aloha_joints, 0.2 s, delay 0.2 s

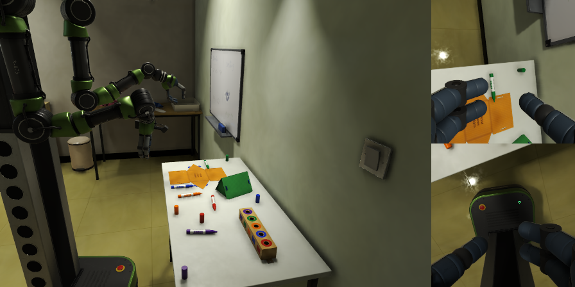R joints -18 -5 111 39 -93 119, 382 -49 1045, -10 1 -100, -5 -100 -1, 29, tips 0 -23 145, 12 23 147, -12 23 147. L joints 35 -10 126 23 -52 137, 472 466 1176, 41 36 -84, 90 -2 43, 29, tips 0 24 145, 12 -22 146, -12 -22 146. Torso joints 844. Base. Camera 619 -1074 1458, 4 94 -34, 100 -4 3
[0.618, -0.171, 2.205, 0.403, -0.901, 2.396, 0.23, 0.000, 0.024, 0.145, 0.012, -0.022, 0.146, -0.012, -0.022, 0.146, -0.307, -0.096, 1.940, 0.686, -1.630, 2.084, 0.23, 0.000, -0.023, 0.145, 0.012, 0.023, 0.147, -0.012, 0.023, 0.147, 0.844, 0.000, 0.000, 0.000]

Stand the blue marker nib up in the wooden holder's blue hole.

[0.621, -0.172, 2.207, 0.407, -0.902, 2.393, 0.23, 0.000, 0.024, 0.146, 0.012, -0.023, 0.147, -0.012, -0.023, 0.147, -0.308, -0.098, 1.944, 0.685, -1.631, 2.085, 0.23, 0.000, -0.023, 0.145, 0.012, 0.022, 0.146, -0.012, 0.023, 0.146, 0.844, 0.075, 0.059, 0.090]
